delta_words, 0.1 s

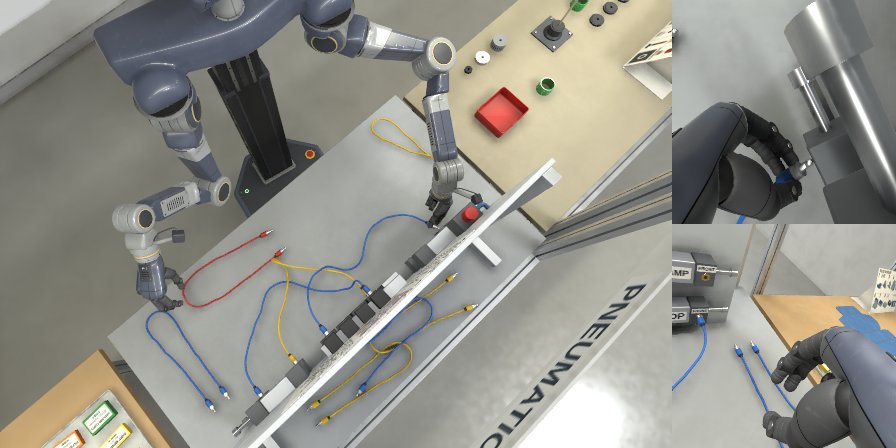R -406 1073 76, 24 94 -23, -10 -21 -97, 27, tips 15 26 124, 24 68 126, 6 68 125, -10 41 66, -22 39 60. L 309 1266 313, -33 68 -65, -52 -71 -47, 9, tips 15 -34 124, 23 -59 125, 5 -59 124, -10 -43 56, -22 -42 51. Base. Camera 2173, 0 97 24, 100 0 0

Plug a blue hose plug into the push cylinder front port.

R left 1 up 1 away 1 tipaway 0 L right 5 up 2 near 3 tipaway 0 close 9t502476491i499512495m500512494r500501500l500500500 B500500500
